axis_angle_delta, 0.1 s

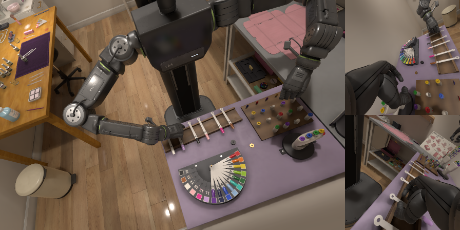R 315 -137 26, -18 -1 -98, -4 100 -1, 6, tips 15 26 91, 15 53 91, 5 37 63, -8 34 55, -18 33 50. L 417 282 210, 0 0 -100, -59 80 0, 7, tips 14 -25 91, 15 -53 92, 6 -36 63, -8 -34 55, -18 -33 50. Base. Camera 684 -107 809, -51 -2 -86, 30 93 -20

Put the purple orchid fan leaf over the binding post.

right position: 0.1 0.1 -0.4; gripper: 0.7; thumb: 0.0 0.0 0.0; index: 0.0 0.0 0.0; middle: 0.0 0.0 0.0; little: 0.0 0.0 0.0
left position: 0.0 0.0 0.0; gripper: 0.6; thumb: 0.0 0.0 0.0; index: 0.0 0.0 0.0; middle: 0.0 0.0 0.0; ring: 0.0 0.0 0.0; little: 0.0 0.0 -0.1
base: 0.0 0.0 0.0
